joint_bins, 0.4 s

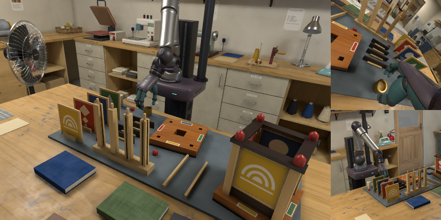R joints 9 5 32 133 -66 26 94, 419 88 66, 0 0 -100, 97 -25 0, 57, tips 15 11 124, 23 83 125, 6 83 125, -10 40 66, -21 39 60. Torso joints 615. Base. Camera 1188 608 493, -79 -44 -44, -50 86 5

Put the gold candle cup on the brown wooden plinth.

127 129 128 129 124 128 132 151 128 128 128 128 128 128 128 128 128 128 128 128 128 128 128 128 128 128 128
